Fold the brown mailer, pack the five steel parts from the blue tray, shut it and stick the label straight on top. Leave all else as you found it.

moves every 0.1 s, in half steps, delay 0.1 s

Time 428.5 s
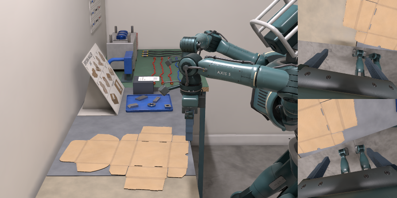C520 R537635641500600500514500599110e568591708 L530629542501600500514500599110e597581510

hold
R500496500 L500496500
R500488500e500488500 L500488500e500488500
R500474500e500474500 L500474500e500474500
R500464500e500462500 L500462500e500462500
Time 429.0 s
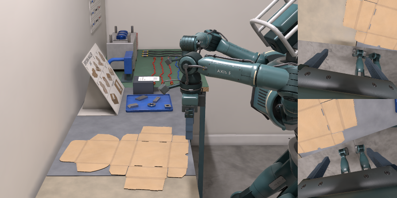C520 R537633641500600500514500599110e568590708 L530627542501600500514500599110e597580510

R500454500e500456500 L500454500e500456500
R500444500e501452498 L500446500e501452503
R500450500e501454498 L500450500e501454503
R500458500e500458500 L500456500e500458500
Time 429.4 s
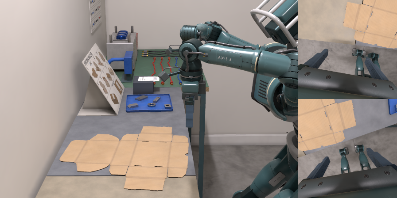C520 R537623641500600500514500599110e568581707 L530617542501600500514500599110e597571510

R500460500e500458500 L500460500e500458500
R500462500e500460500 L500464500e500460500
R500462500e500462500 L500462500e500460500
R500460500e500460500 L500458500e500460500
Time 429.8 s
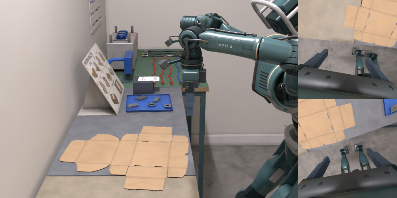C520 R537613641500600500514500599110e568570707 L530607542501600500514500599110e597560510

R500462500e500460500 L500460500e500462500
R500462500e500462500 L500462500e500462500
R500462500e500462500 L500464500e500462500
R500462500e500462500 L500464500e500462500
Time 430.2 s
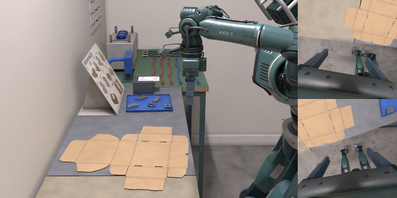C520 R537606641500600500514500599110e568563707 L530600542501600500514500599110e597553510

R500462500e500462500 L500464500e500462500
R500462500e500462500 L500462500e500462500
R500462500e500462500 L500462500e500462500
R500468500e499464502 L500466500e499464497
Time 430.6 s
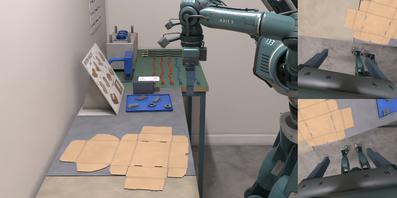C520 R537597641500600500514500599110e568555707 L530592542501600500514500599110e597545510

R500478500e498470503 L500478500e498470496
L500492500
hold
hold
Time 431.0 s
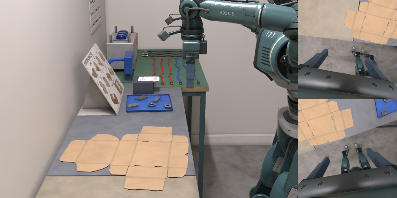C520 R537594641500600500514500599110e568549708 L530588542501600500514500599110e597539510

hold
hold
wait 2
L497500501499502502500
L494504501501506503500
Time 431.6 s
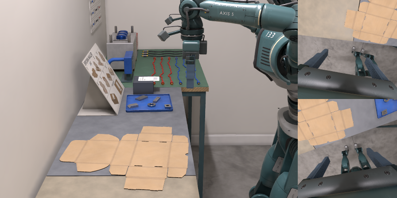C520 R537594641500600500514500599110e568549708 L530588542501600500514500599110e597539510

L493506500499510504500
L490508501499514504500e502496501
L487510501500518507500e503494502
L484512502499520509500e503496502
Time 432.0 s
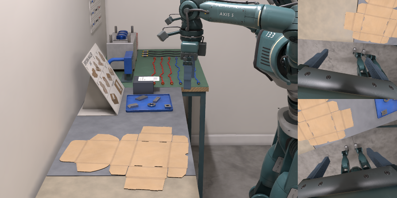C520 R537594641500600500514500599110e568549708 L528589542498600499521501598110e596539510

L483512500498524511500e503500499
L482514502497528512500e503498499
L479516503497530512500e503498499
L476516503496534514500e502498501
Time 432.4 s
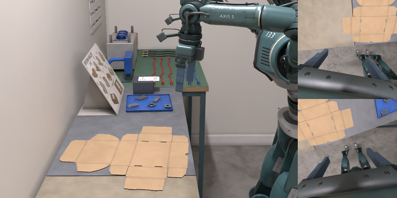C520 R537594641500600500514500599110e568549708 L525592542491600499537504593110e597539510

L475518505494538516500e504498501
L473518504493542517500e504498501
L473518504492544519500e504498501
L472518505489548519500e506498499
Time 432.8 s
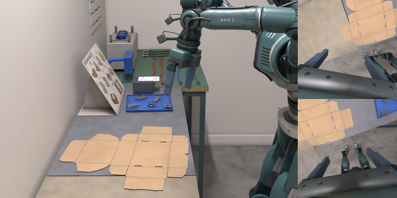C520 R537594641500600500514500599110e568549708 L519596543480598499561513578110e598538510

L473518508487552520500e503498499
L473518511485554522500e503498499
L473518511484556523500e506498499
L475516512482560524500e507498500
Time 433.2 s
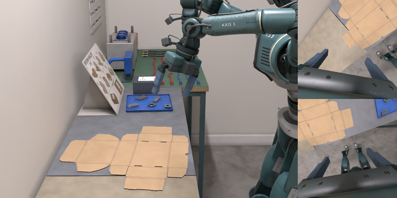C520 R537594641500600500514500599110e568549708 L513600545465594501582530548110e598538510

L476514515479562524500e507496500
L477512516477564528500e508496498
L481512518474566531500e509498497
L482510519470568533500e511500495
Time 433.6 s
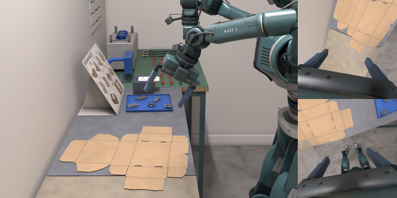C520 R537594641500600500514500599110e568549708 L508603548451587507587549502110e600537510

L482504519467572538500e513502495
L485498519463574545500e517506492
L488490518459576554500e523512487
L492480519457576560500e528520480
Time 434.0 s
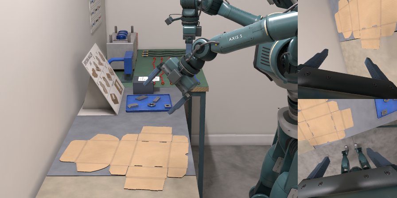C520 R537594641500600500514500599110e568549708 L504604553432571521549564441110e604538508

L499474516460566560500e528528476
L504474515465554556500e527536475
L508478517471548550500
L512482522476544547500
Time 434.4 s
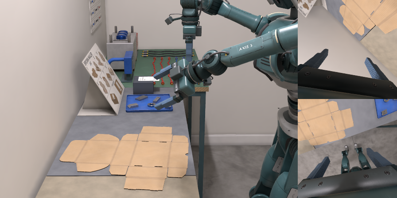C520 R537594641500600500514500599110e568549708 L503599556421549537494554416110e608543504

L518486527477542545500
L527494532477542542500e515550478
L532500538476542539500e511550481
L536508546475544537500e507550483
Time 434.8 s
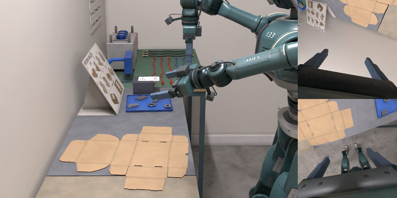C520 R537594641500600500514500599110e568549708 L508596563424530558448525418110e613556498

L543516551475546537500e498548489
L548526554474548535500e498546489
L552532555472548534500e494548491
L557540555472550534500e491548492
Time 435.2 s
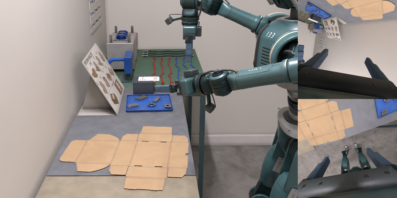C520 R537594641500600500514500599110e568549708 L518600574440524577420493440110e612566496

L560546555469550535500e486546496
L560552550468550534500e482544498
L558558543467550531500e478540500
L556562538467550531500e473536501
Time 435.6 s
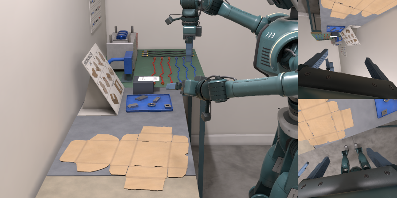C520 R537594641500600500514500599110e568549708 L530610585465531588411461478110e609575495

L553566528465548530500
L548568522464548529500
L540568515463546530500e469534506
L533568508463544530500e468524508
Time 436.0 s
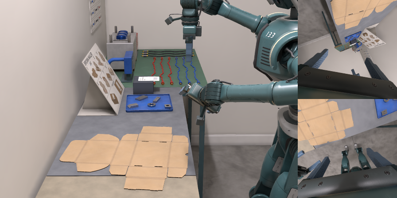C520 R537594641500600500514500599110e568549708 L541625592488549587422442522110e603583497

L526564501463542530500e470518509
L518562495462540528500e465518513
L509560489462538528500e464514514
L500554486462536528500
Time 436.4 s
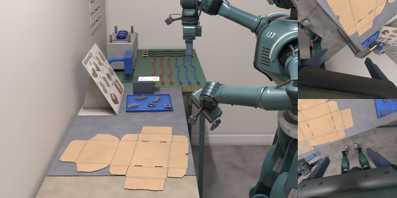C520 R537594641500600500514500599110e568549708 L546637592499567574445438556110e598586498

L492546483462534528500
L486540478464530529500e468506515
L481534478465528527500e473504511
L477528477467526528500e474504514
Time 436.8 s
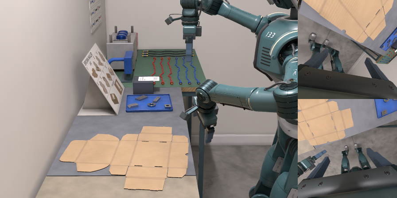C520 R537594641500600500514500599110e568549708 L544648587499587550478451584110e589589502

L474524478469524525500e475502512
L468516479469520525500e472496513
L467510480472518524500
L469504482474516521500
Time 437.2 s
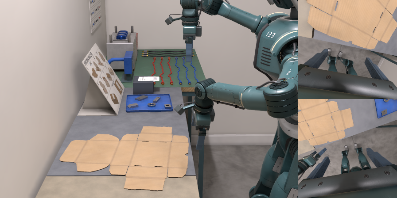C520 R537594641500600500514500599110e568549708 L539652583490594532499468595110e585589504

L471502483477514520500
L470500484478512519500e481494511
L472498488481512518500e483494510
L473494489483510515500e486492507
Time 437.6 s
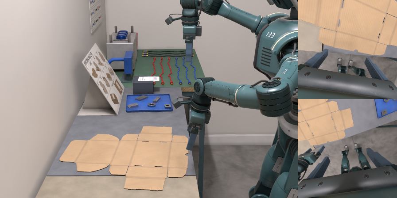C520 R537594641500600500514500599110e568549708 L533653580478596516513486598110e581588506

L480494491487508513500
L481494492488506511500
L486496496490504508500
L491496496493502507500
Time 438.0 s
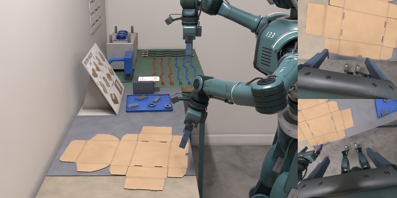C520 R537594641500600500514500599110e568549708 L528652578469595507520499598110e578587507

L492498497497502505500
hold
hold
R498504503500500500486 L497500501500500500486
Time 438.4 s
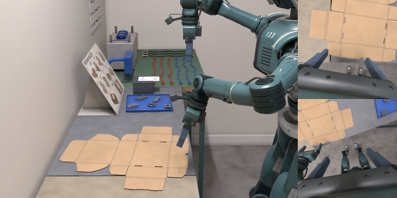C520 R537594641500600500514500599110e568549708 L526652577466594505522503598110e578588508

R486528517 L481500504499500494500
R472556534500502500474 L462500506499500490475
R464568543500504500500 L453500509498500489500
R464568543500504500478 L451500508498500489479
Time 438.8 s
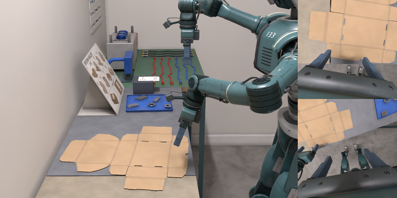C520 R534600644500600500515500599090e567553710 L522652577470595504522502598089e575588510

R465566541 L451500508498500489500
R465568541500502500481 L452500506498500489481
R465568541499504502500 L453500509498500489500
R465568541499504502482 L452500506498500489481
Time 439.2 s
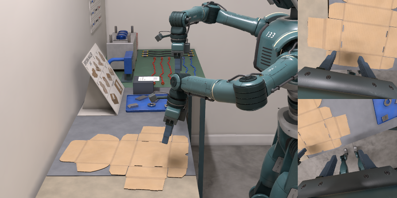C520 R525616655501600500517500599056e567563717 L510652579479598503522502597055e565588519

R465568541 L452500506499500490500
R465568541500502500481 L452500506499500490481
R465568541 L452500506498500489500e464492546
R464568543502504501481e498528503 L451500508498500489482e464492550
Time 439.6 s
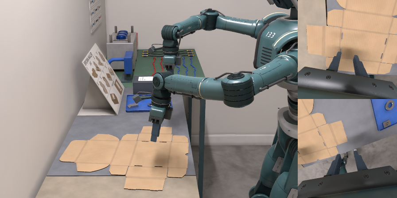C520 R519629662500600500519500598033e567569719 L501652580486599502522501597032e560589525

R465568541 L451500508498500489500
R465566541499502502482 L454502508498500489482
R465568541499502502500 L452500506498500489500
R469564539500504500500 L457500507499500490500
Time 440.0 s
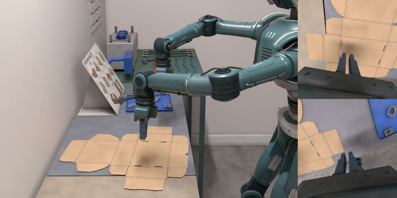C520 R511644671500600500521500598005e566577720 L490652582495600500523501597005e552588536

R480538523 L472500505499500494500
R493512507
hold
hold
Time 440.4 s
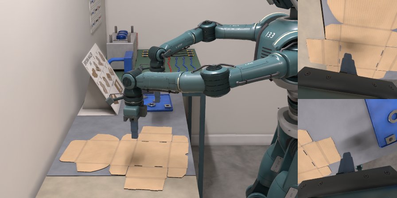C520 R507653677500600500522500597000e566582719 L484652583500600500523500597000e548588545

B501501501
B507505506
B519513515
B530522524
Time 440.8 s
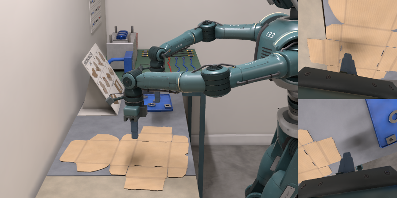C520 R505653675500600500521500598000e561582716 L483651580499600499522501598000e546588541

B536527529
B536526529
B528520523
B516512513
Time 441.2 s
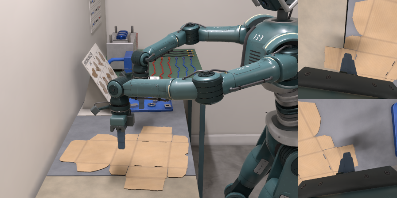C520 R487653656500600500514500599000e542582703 L472652560500600500514500599000e540588528

hold
hold
hold
hold
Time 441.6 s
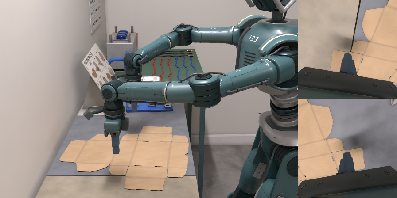C520 R482653650500600500512500599000e536582699 L470652554500600500512500599000e537588524

hold
hold
hold
R496528499 L499528502
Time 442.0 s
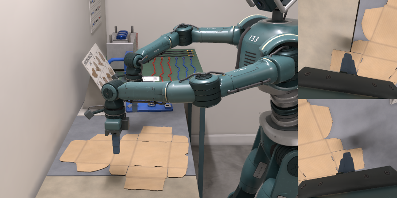C520 R482653650500600500512500599000e536582699 L470652554500600499512501599000e537588524

R491556499 L497556501
R491568499 L496570499
R491566499 L496566499
R492566497 L499566502
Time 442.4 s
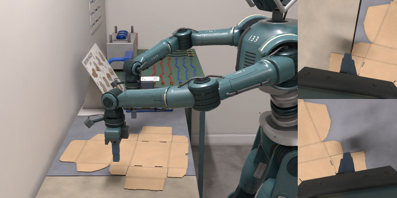C520 R481662650501600500512500599000e536587696 L469661554500600500512500599000e537593526

R493562500 L499564502
R496546499 L497550501
R497532501 L498532499
R498524499 L500522500
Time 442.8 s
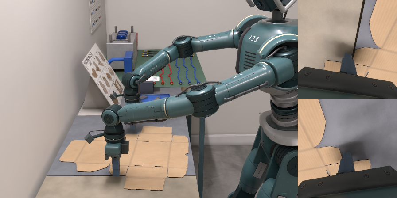C520 R479675650501600500512500599000e536594691 L468674555500600500512500599000e536599531

R500520500 L500520500
R500512500 L500514500
hold
R500514500500500500500
